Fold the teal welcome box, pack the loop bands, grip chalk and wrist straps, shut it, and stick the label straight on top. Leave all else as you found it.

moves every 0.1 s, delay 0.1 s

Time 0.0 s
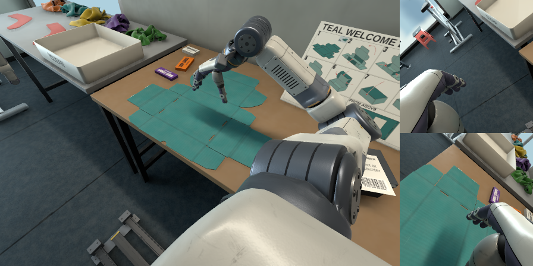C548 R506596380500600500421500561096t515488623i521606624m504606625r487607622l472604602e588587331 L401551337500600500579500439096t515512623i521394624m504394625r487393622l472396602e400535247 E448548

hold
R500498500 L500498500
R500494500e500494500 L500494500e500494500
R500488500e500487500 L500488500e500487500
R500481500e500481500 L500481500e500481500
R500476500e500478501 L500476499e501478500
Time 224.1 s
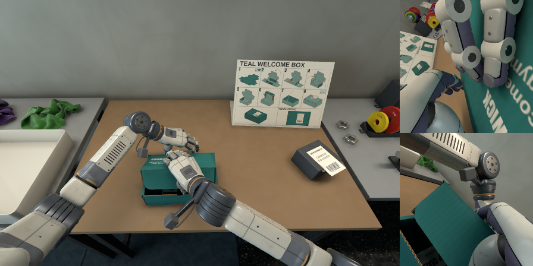C549 R478640329473588539451452573096t516491622i521606624m504606626r487607621l472604602e577633260 L480656361513599508401514493095t516508623i521400626m504394625r487393622l472397603e412622287 E506548

hold
R500500500500500499500t499502501i500499500m500499500r500499500 Li500501500
R500502501497500498500
R500503502495499497500t499503501i500499501m500498500r500498500l500499501 Li501501500
R500504502494499496500 Li501501500
R500504502493499495500t499504501i500496501m500498500r500498500l500498501
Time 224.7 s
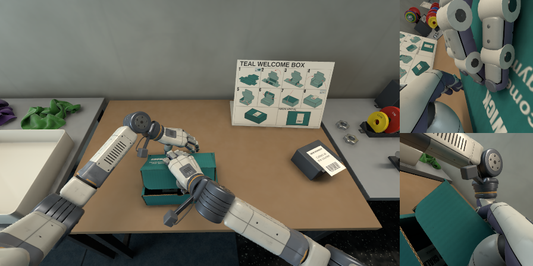C549 R478641329475590535449457574096t516491623i521606624m504605625r488605621l472603603e576633262 L480656361513599508401514493095t516508623i521402626m504394625r487393622l472397603e412622288 E506548

R501505501493499495500i500495502
R501506501493499495500t498504501i501494502 Li501501500
R501507501t497505501i501493503 Li501501501
R501506501496500497500t496505501i501490503 Li501501501
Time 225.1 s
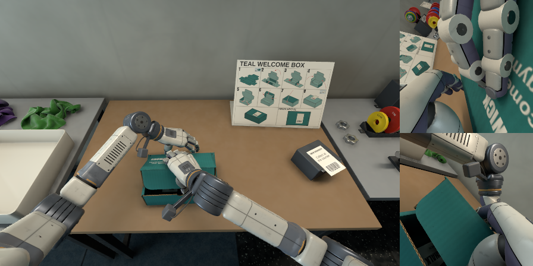C549 R478641329479593529447464577096t517490623i520609623m504605625r488604621l472602604e575631266 L480656361513599508401514493094t516508623i521403626m504394625r487393622l472397603e412622288 E506548

Ri501488504m500497500 Li500502501
Rt495505501i501487504
Ri501486504
Rt495506501i501486504m499497501 Li501501500
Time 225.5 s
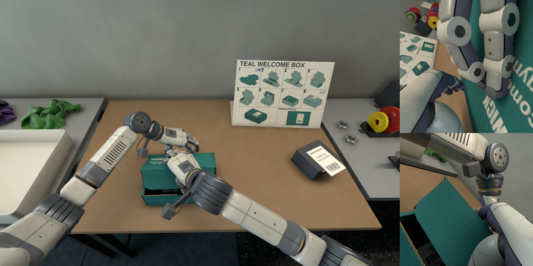C549 R478641329479593529447464577096t517489622i521608623m504604625r488604621l472602604e575631267 L480656361513599508401514493094t516508623i520403627m504394625r487393622l472397603e412622288 E506548

R501507500i501485504 Li501500500
Rt495507501i501485504 Li501499499
Ri501484504
Ri500487503m501500500 Li501499500
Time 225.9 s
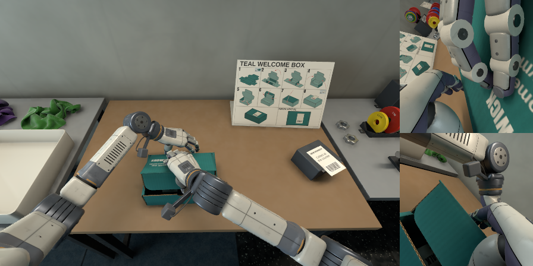C549 R478641329479593529447464577096t516489622i521603625m503602626r488604621l472602604e575631266 L480656361513599508401514493094t516508623i521404626m504394625r487393622l472397603e412622288 E506548

Ri500494501m501501500 Lt500501501i501501501
Ri500498500 Lt499504501i501503501
Ri499500499 Lt498504500i501501500
Ri499503499
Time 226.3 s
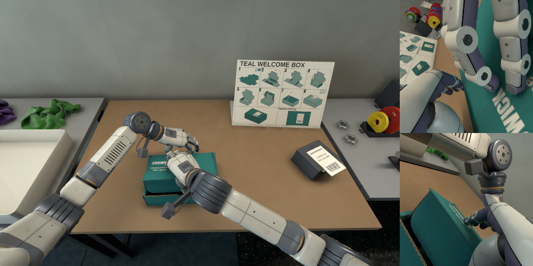C549 R478642329480594527446466577092t514491623i522594627m504602626r488604621l472602604e574631267 L480656361513599508401514493096t516510623i521403626m504394625r487393622l472397603e412622287 E506548

Ri499505498
Rt499503500i499507497 Li500501500
Ri499508497
Ri500509496 Li500501501
Rt499503500i500509496 Li501501501
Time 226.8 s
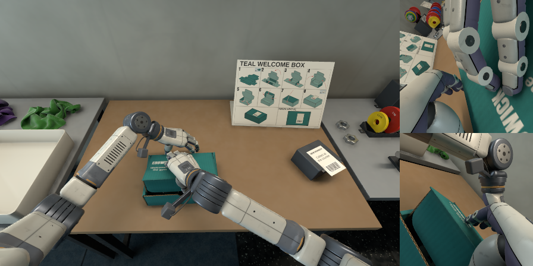C549 R478643329481594526446467578092t514494623i521598627m504602626r488604621l472602604e574631267 L480656361513599508401514493096t515512623i521404626m504394625r487393622l472397603e412622287 E506548

Rt499502501i500505499 Li501500500
Ri500501500 Li501500499
Li501498499
Li501498500
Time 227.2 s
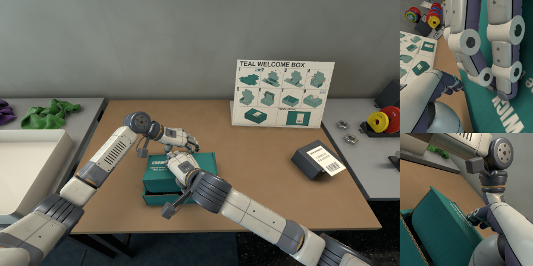C549 R478643329481595526446468578095t515493623i521604625m504602626r488604621l472602604e574631267 L480656361513599508401514493096t515512623i521404627m504394625r487393622l472397603e412622287 E506548

Li501500500
Rt498502500 Li501500500
Li501499499
hold
Li501498500
R500500503502499501500t498500499i500502499m500503499r500502500l500502499
